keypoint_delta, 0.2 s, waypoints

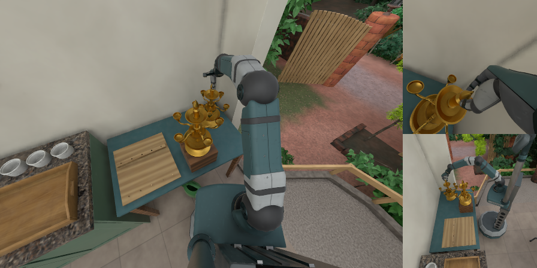R 72 541 740, -1 100 0, -12 -1 99, 11, tips 15 28 124, 15 65 125, 7 45 70. Base. Head 3 56. Camera 895, 0 83 56, 100 0 0

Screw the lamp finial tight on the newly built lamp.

R500500500501499495500499505t501495500i500505500m500500499 B500500500 E503500
